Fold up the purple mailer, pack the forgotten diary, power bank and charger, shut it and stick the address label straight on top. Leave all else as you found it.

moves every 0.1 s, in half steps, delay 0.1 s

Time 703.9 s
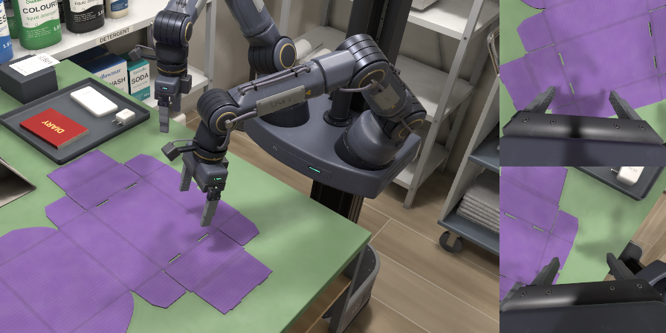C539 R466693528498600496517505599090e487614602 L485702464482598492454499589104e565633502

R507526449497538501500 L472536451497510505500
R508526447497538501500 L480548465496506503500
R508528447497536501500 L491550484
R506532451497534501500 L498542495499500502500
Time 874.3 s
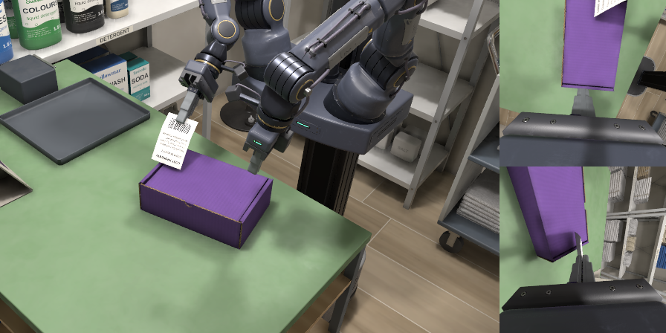C539 R476680506465558427475419447000e472589600 L514678467481598508541500591000e580589510

R573494426472500510500e507550393
R575494427471500512500e521552393
R560496443478500511500e525544416
R528498477
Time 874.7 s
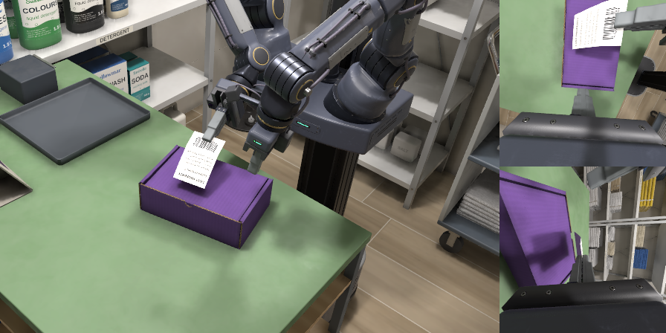C539 R492679489461540417483408464000e474599578 L515678467481598508541500591000e580589510

R506498497
hold
hold
hold
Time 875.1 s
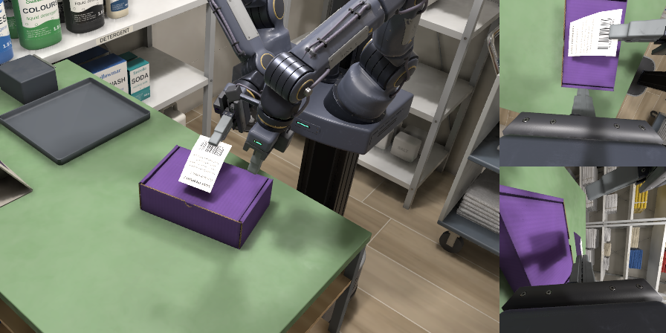C539 R494679487460537416484407466000e476601573 L515677467481598508541500591000e580589510

hold
R496500503
hold
hold
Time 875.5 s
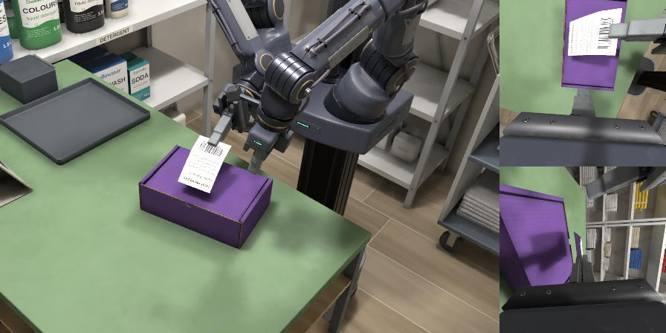C539 R493679487461537416484407466000e475601573 L515677467481598508541500591000e580589510

hold
R501520507 L469512524496500491500
R502540510 L437526546491502479500
R503550515 L422532556489502474500
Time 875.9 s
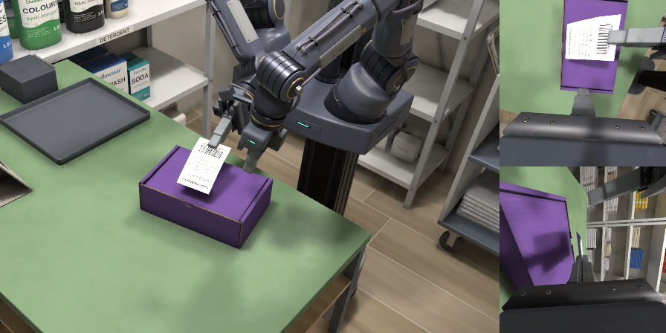C539 R493681488460537416484407466000e475602572 L512679469483598508541500591000e577590511

R508548520 L423536554490500476500
R510546519e493540471 L431546545491500486500
R509542516 L437554537
R506528510 L460538524
